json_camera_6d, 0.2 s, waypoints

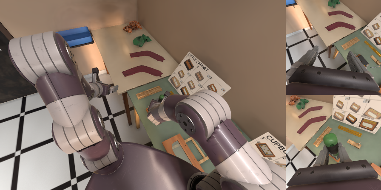R 103 44 750, 21 -20 96, 93 33 -13, 32. L -201 -54 727, 17 -20 96, 96 25 -12, 94. Base. Camera 866, 0 -59 -81
{"right": {"position": [0.103, 0.044, 0.750], "rotation": [0.291, -0.922, -0.255, 0.934, 0.331, -0.131], "gripper": 0.032}, "left": {"position": [-0.201, -0.054, 0.727], "rotation": [0.219, -0.946, -0.239, 0.960, 0.252, -0.119], "gripper": 0.094}, "base": [0.000, 0.000, 0.000]}

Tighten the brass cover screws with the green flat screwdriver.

{"right": {"position": [0.146, 0.069, 0.761], "rotation": [0.504, -0.863, -0.015, 0.860, 0.503, -0.085], "gripper": 0.001}, "left": {"position": [-0.200, -0.054, 0.727], "rotation": [0.220, -0.946, -0.238, 0.961, 0.252, -0.116], "gripper": 0.094}, "base": [0.000, 0.000, 0.000]}
